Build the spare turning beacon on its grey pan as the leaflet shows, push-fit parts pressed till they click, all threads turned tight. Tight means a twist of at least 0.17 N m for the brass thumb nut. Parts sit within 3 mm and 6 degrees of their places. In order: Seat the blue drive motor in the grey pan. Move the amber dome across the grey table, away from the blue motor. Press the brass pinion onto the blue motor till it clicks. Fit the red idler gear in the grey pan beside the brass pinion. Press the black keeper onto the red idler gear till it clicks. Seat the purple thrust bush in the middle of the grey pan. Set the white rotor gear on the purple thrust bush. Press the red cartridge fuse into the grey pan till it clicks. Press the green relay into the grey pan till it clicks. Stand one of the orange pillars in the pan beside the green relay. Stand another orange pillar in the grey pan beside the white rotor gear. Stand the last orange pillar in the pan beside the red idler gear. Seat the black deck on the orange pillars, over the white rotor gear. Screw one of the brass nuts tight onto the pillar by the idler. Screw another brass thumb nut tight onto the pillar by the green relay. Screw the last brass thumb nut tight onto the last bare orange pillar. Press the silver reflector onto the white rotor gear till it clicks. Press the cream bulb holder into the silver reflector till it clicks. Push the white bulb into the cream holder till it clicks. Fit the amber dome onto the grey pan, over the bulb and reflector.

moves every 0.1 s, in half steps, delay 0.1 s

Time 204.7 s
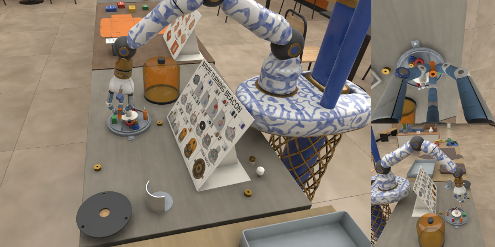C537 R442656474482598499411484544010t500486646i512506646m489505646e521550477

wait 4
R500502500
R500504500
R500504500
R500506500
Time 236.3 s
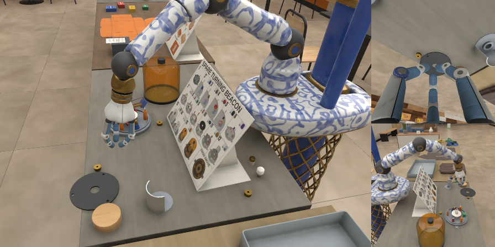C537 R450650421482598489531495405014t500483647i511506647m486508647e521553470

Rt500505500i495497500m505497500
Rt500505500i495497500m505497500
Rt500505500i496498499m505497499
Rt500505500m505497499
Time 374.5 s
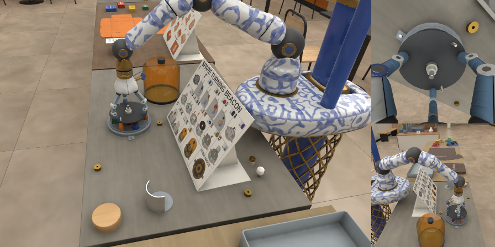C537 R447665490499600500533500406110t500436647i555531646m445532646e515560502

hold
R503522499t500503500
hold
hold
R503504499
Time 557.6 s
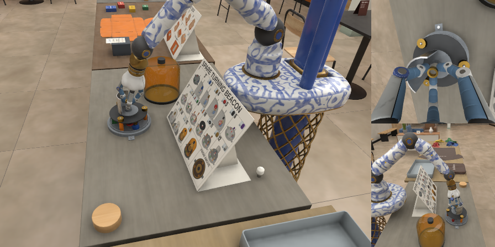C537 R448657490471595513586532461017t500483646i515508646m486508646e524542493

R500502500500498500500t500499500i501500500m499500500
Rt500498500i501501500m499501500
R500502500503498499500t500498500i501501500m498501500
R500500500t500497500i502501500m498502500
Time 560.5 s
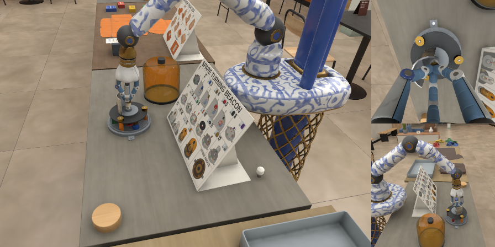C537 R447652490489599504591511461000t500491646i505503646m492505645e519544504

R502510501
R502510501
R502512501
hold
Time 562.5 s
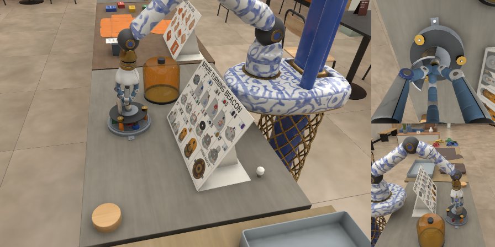C537 R447655489488599503591512461000t500491646i504502645m492503645e518546504

Rt500511495i489495493m513494494
Ri488494492m514494493
R504512508t500509495i491496494m511495494
R504488508t500498498i502502498m501501498
R504460508t500486500i515509501m489508501
R502428505t500482501i519511502m486510501
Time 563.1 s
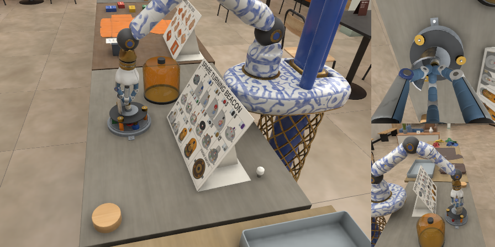C537 R447654489489599504592511461000t500491645i505503645m491504645e518545504

R500412500e530464500
R499402497
R514402490
R535410481
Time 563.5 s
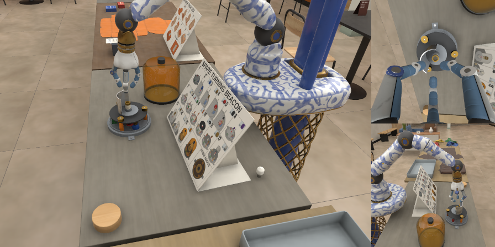C537 R447636490489599504591511461036t500473646i522513647m478513646e524537505

R558430466501502498500
R577454454
R589472450500502496500
R593480447500502496500
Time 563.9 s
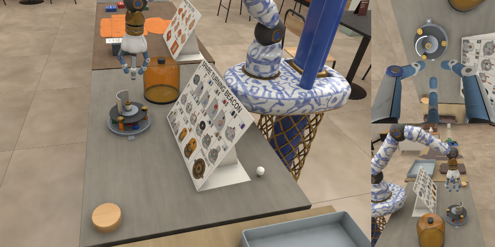C537 R459621483489599504591511460038t500473646i523514647m477514646e536527505

R593484447500502496500
R595486446501504496500
R593486447
R593484445500502496500
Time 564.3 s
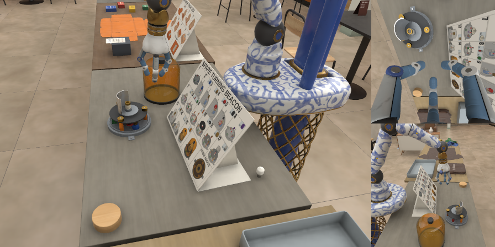C537 R479617472491600504590510458038t500473646i524514647m477514646e549520504

R593484447
R593484447499502497500
R593484447499502497500
R593484447500502496500
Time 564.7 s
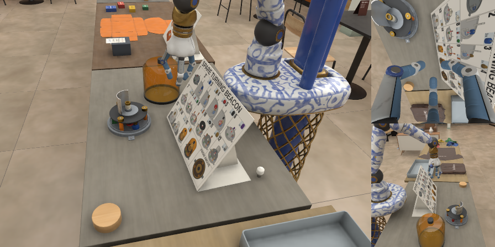C537 R501613458492600504590509457038t500473646i524514647m477514646e562515504

R593486447500502496500
R593486447500502496500
R593484447500502496500
R591484446499502497500
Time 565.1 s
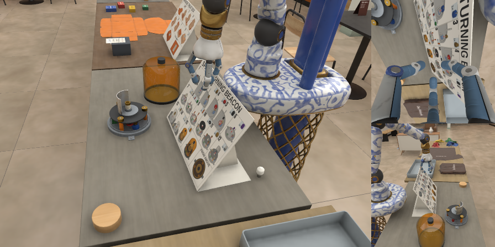C537 R519610448494600504589507456038t500473646i524514647m477514646e567513504

R593484447499502497500
R593484447500502496500
R593484447500502496500
R593484447499502497500
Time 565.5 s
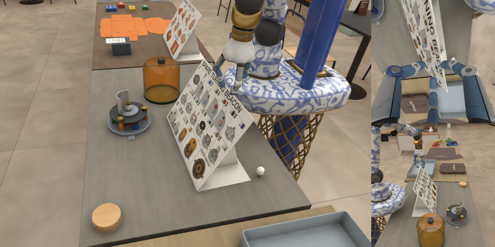C537 R539607436496600503589506454038t500473646i524514647m477514646e572513503

R593486447499502497500
R591490446500504496500
R582512452
R570544460
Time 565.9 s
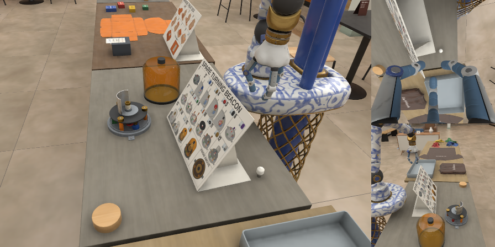C537 R559604425497600503588504452038t500473646i524514647m477514646e574514498

R546574475e502516456
R521594489
R505604498
R497608501498502499500
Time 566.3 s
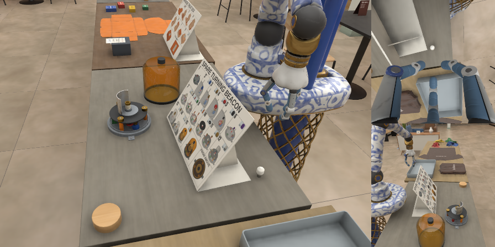C537 R570621418498600504588503452038t500473646i524514647m477514646e573519485

R497608503
R499606502
R499604502
R499602502
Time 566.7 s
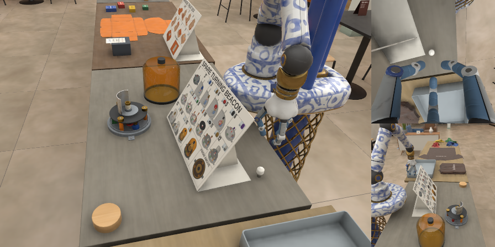C537 R570642418499600503587503451038t500473646i524514647m477514646e570525477

R499588502
R499566502
R499542502
R500522500
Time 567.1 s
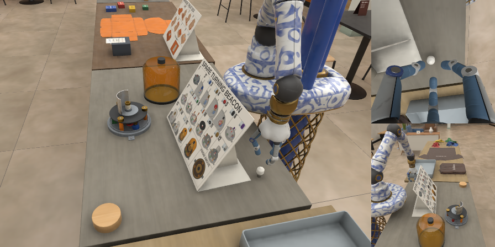C537 R569661418499600503587503451038t500473646i524514647m477514646e568534466

R500510500
hold
hold
R500500500
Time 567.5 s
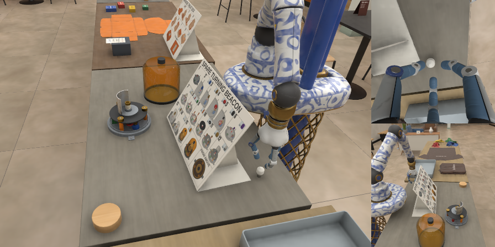C537 R570664418499600503587503451038t500473646i524514647m477514646e568535464

hold
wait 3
R496508499
R493518497499498502500
R490534498499498504500
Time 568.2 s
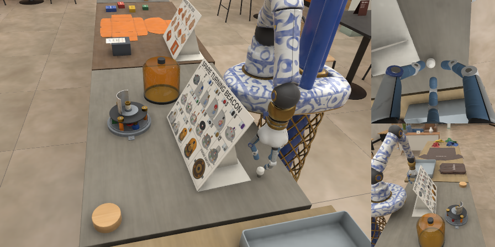C537 R569665418498600503587503451038t500473646i524514647m477514646e568536463

R492546499
R496540499
R498526499
R500512500
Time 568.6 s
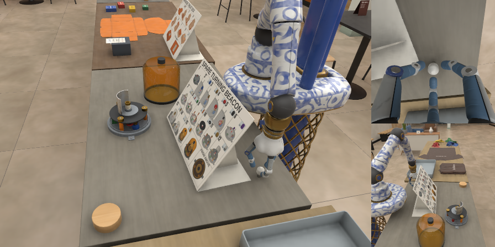C537 R568674418497600502588504452038t500473646i524514647m477514646e568541459

R500504500
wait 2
Rt500503500i497498500m501499500
Rt500505500i495497500m503498500
R500500500498498499500
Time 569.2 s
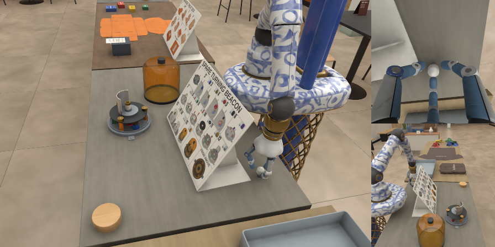C537 R568675418497600502588504452035t500475646i522513647m477513646e568542458

Rt500505500i495497500m503498500
R500500500500498500500t500505500i495497500m503498500
Rt500505500i495497500m503498500
Rt500505500i495497500m504498500
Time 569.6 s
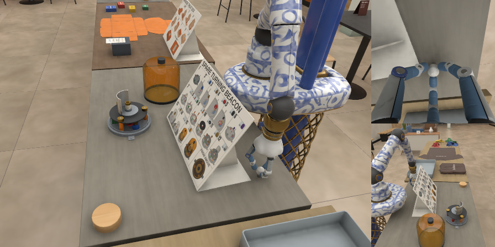C537 R568675418497600501588503453023t500481646i516509647m481511646e568542458

R499498502500498500500t500505500i497499500m504498500
Rt500502499i496498498m503498499
R500498500t500505497i491495495m507495496
R500486500500502500500t500508496i488492493m510493494
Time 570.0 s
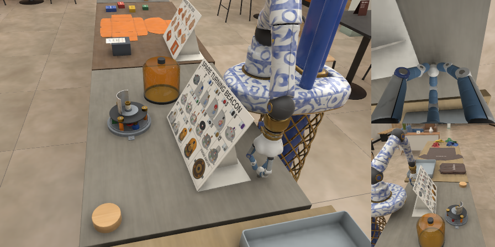C537 R568674418497600502589503454020t500483647i515509647m482511647e568542458

R500470500500504500500t500508496i489493494m510494495e510480514
R500446500500504500500t500506497i492495495m508496496
R502426501
R500406500t500507497i491495495
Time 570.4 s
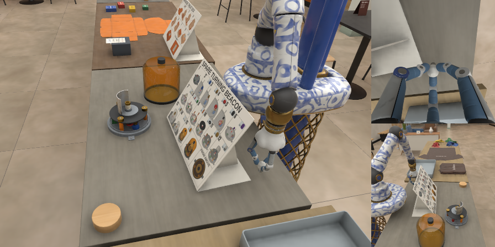C537 R568666417497600501588503452019t500483646i514508646m483510646e569538461

R500394500i490494495m509495496
R500390500t500509496i489494494m511494495
R500388500i488493494
R499388497
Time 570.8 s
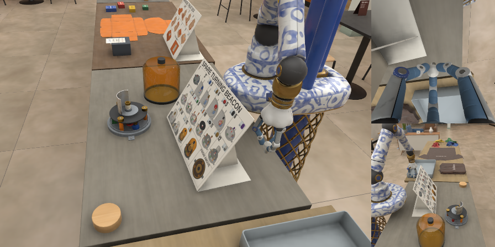C537 R568643418497600501588503452019t500483646i514508646m483510646e570526474

R501388498
R501388498
R500390500
R495390502
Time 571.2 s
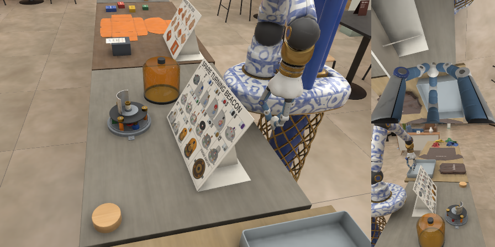C537 R568616418497600501588504452018t500483646i514508646m483510646e573517489

R485396507
R455424524500498500500
R424460542
R407488553
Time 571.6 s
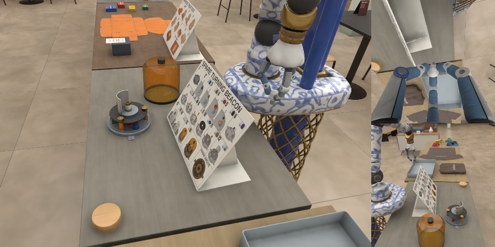C537 R561600422497600501588503452018t500483646i514508646m483510646e575514497

R406508557502498501500
R406516557
R406518557500498500500
R404516556500498500500
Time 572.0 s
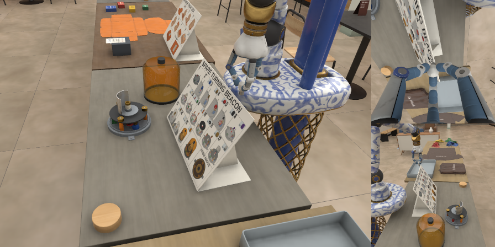C537 R538603435497600501589503454018t500483646i514508646m483510646e572513504

R404516556
R407518555500498500500
R407518555
R404516556501498503500
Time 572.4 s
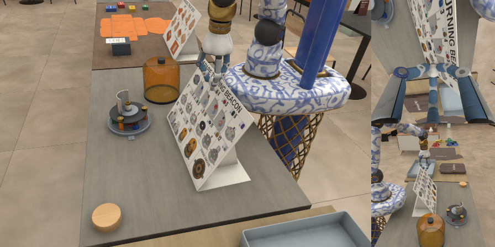C537 R521606446498600501589502455018t500483646i514508646m483510646e569513505

R406516557501498503500
R406516557499498502500e467510492
R404516556499498502500
R405518554
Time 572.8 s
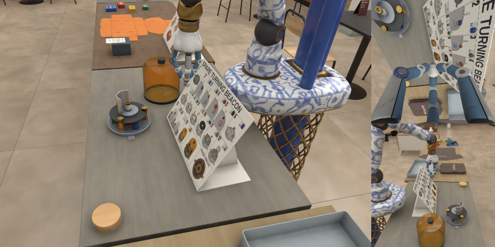C537 R500610459498600501590502456018t500483646i514508646m483510646e561515505

R406518557501498503500
R406518557
R406516557499498502500
R407516555
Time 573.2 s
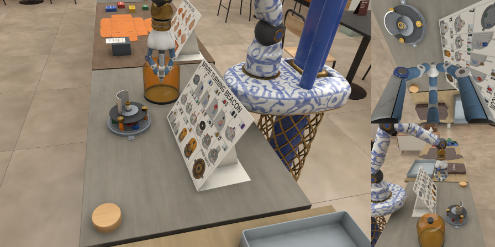C537 R480613471497600501591503458018t500483646i514508646m483510646e550519504

R407518555499498502500i488494494m511493494
R407520555
R407524555499498502500
R415542549
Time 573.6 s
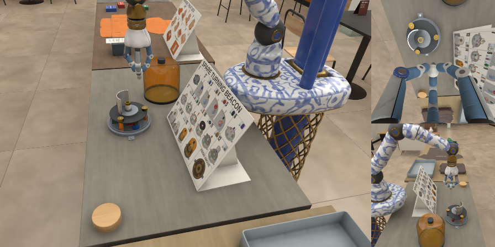C537 R459617483497600501591503459018t500483646i514508646m483510646e536527505

R430564540
R459584523
R484594509
R497580501
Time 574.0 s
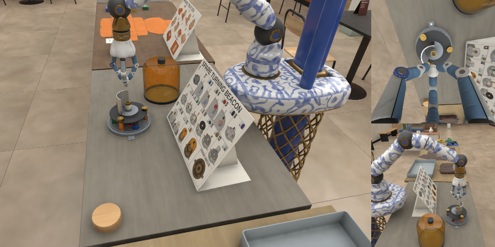C537 R447632491498600501591502460018t500483646i514508646m483510646e523538507

R503560499
R503536499
R503518499t500506497i493496497m507496497
R501506498
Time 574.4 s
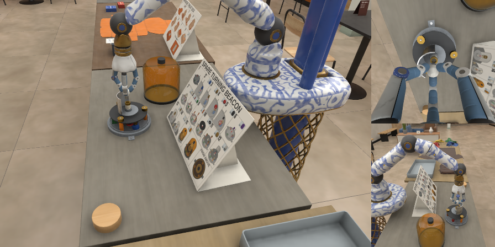C537 R447644491497600501591503460018t500483646i514508646m483510646e519543506

hold
hold
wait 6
R501502503
R501506503
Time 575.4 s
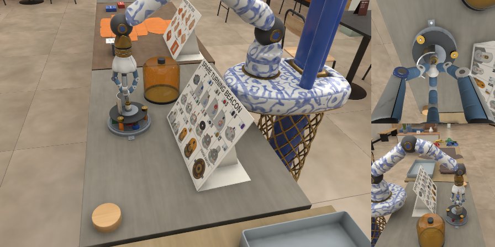C537 R447644490497600500591503460019t500483646i514508647m483510646e519543506

R501508503e500504494
R501510503
R501510503
R501510503
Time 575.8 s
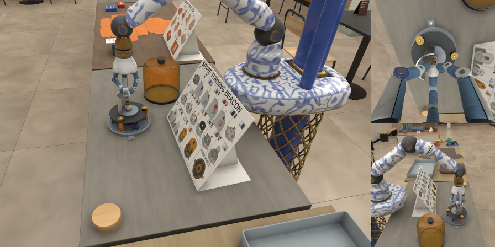C537 R447646491497600500591503460019t500483646i514508647m483510646e519544505

R502508501
R500506500
R500504500
R500504500
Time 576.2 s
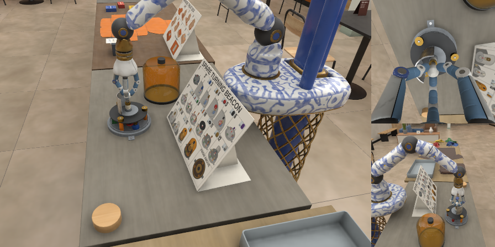C537 R447648491497600500591503460019t500483646i514508647m483510646e518545505

R500504500
R500504500
R499504502
R502504501
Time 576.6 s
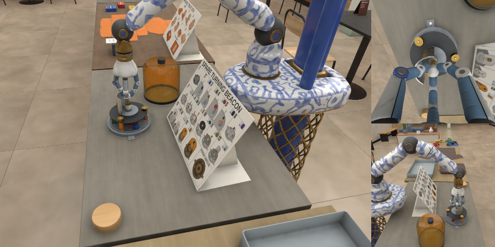C537 R447649491497600500591503460019t500483646i514508647m483510646e518545505

R500504500
R500504500
R500504500
R500504500
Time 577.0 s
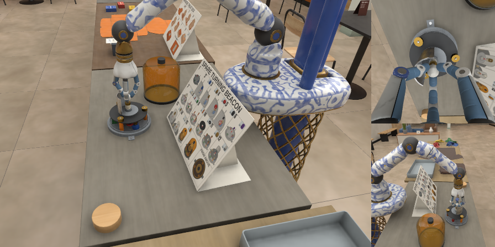C537 R447650491497600500591503460019t500483646i514508647m483510646e517546505

hold
R500504500
Rt500507497i491495496m509495496
R500500500t500508497i489494495m510494495
